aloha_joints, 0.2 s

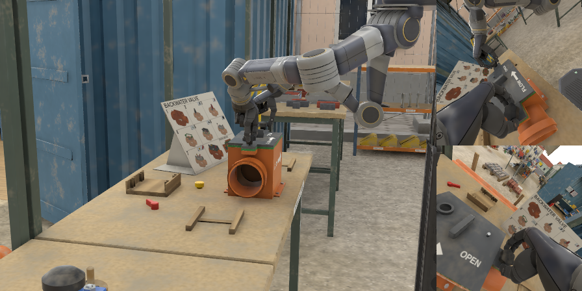R joints -43 16 36 107 -12 -83 3, 488 -129 208, 0 1 -100, 100 0 0, 29, tips 16 24 124, 24 67 126, 6 69 125, -10 43 56, -22 42 51. L joints 43 71 -92 76 106 -67 -69, 492 126 207, 0 0 -100, 6 100 0, 30, tips 15 -23 124, 24 -68 125, 7 -69 125, -10 -43 56, -22 -42 51. Torso joints 769. Base. Camera 212 1779 544, 22 -95 -21, -97 -23 0
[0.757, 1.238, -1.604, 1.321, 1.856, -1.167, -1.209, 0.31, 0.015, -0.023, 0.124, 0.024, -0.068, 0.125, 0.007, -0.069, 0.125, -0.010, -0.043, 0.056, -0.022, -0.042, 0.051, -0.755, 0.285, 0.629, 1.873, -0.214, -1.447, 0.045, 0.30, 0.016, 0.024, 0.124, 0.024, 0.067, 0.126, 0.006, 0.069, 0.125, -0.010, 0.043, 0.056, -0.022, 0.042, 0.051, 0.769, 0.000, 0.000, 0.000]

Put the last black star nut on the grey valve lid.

[0.674, 1.243, -1.568, 1.207, 1.901, -1.305, -1.407, 0.16, 0.015, -0.038, 0.121, 0.023, -0.058, 0.124, 0.007, -0.061, 0.123, -0.011, -0.043, 0.056, -0.022, -0.042, 0.051, -0.813, 0.303, 0.611, 1.851, -0.398, -1.475, 0.293, 0.15, 0.016, 0.039, 0.121, 0.023, 0.058, 0.124, 0.006, 0.061, 0.123, -0.010, 0.043, 0.056, -0.021, 0.041, 0.052, 0.769, 0.000, 0.000, 0.000]
